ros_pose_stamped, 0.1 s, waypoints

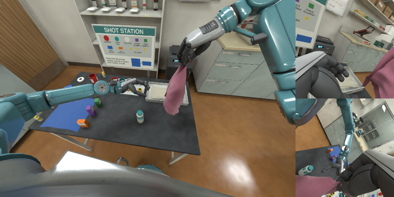R 493 -44 403, 18 21 -96, -40 91 12, 0, tips 14 41 125, 21 51 126, 4 49 125. L 486 109 211, -8 -91 -41, -100 9 0, 41, tips 15 -19 124, 21 -75 125, 4 -75 125. Base. Camera 125 17 609, 61 14 -78, 22 -98 0
right_pose: {position: {x: 0.4927, y: -0.0437, z: 0.4025}, orientation: {x: -0.197, y: 0.971, z: 0.085, w: 0.108}}
right_gripper: {position: 0.0000}
right_thumb: {thumb_x: 0.0136, thumb_y: 0.0414, thumb_z: 0.1247}
right_index: {index_x: 0.0215, index_y: 0.0508, index_z: 0.1257}
right_middle: {middle_x: 0.0041, middle_y: 0.0493, middle_z: 0.1254}
left_pose: {position: {x: 0.4860, y: 0.1088, z: 0.2107}, orientation: {x: 0.566, y: -0.618, z: 0.369, w: 0.401}}
left_gripper: {position: 0.0413}
left_thumb: {thumb_x: 0.0149, thumb_y: -0.0188, thumb_z: 0.1243}
left_index: {index_x: 0.0211, index_y: -0.0752, index_z: 0.1253}
left_middle: {middle_x: 0.0042, middle_y: -0.0749, middle_z: 0.1254}
base: {forward: 0.0000, left: 0.0000, turn_left: 0.000}

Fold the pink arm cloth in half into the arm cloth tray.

right_pose: {position: {x: 0.4942, y: -0.0414, z: 0.4025}, orientation: {x: -0.178, y: 0.958, z: 0.079, w: 0.212}}
right_thumb: {thumb_x: 0.0157, thumb_y: 0.0525, thumb_z: 0.1212}
right_index: {index_x: 0.0203, index_y: 0.0421, index_z: 0.1225}
right_middle: {middle_x: 0.0046, middle_y: 0.0460, middle_z: 0.1239}
left_pose: {position: {x: 0.4855, y: 0.1079, z: 0.2108}, orientation: {x: 0.567, y: -0.621, z: 0.366, w: 0.399}}
left_thumb: {thumb_x: 0.0150, thumb_y: -0.0185, thumb_z: 0.1243}
left_index: {index_x: 0.0210, index_y: -0.0752, index_z: 0.1252}
left_middle: {middle_x: 0.0042, middle_y: -0.0750, middle_z: 0.1253}
base: {forward: -0.0001, left: -0.0002, turn_left: 0.000}
